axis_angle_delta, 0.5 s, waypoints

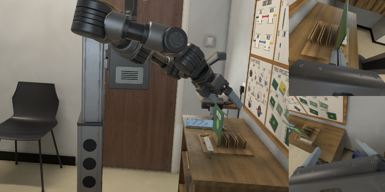R 343 -525 315, 71 25 -66, 38 -92 6, 110. L 496 32 105, -11 -81 -58, -99 13 0, 2. Base. Camera -36 -1546 544, 11 97 -21, 99 -10 5

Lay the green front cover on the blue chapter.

right position: 0.0 0.0 0.0
left position: 0.9 6.9 4.1; rotation: -0.95 -0.17 0.27 0.3; gripper: 0.0
base: 0.0 0.0 0.0
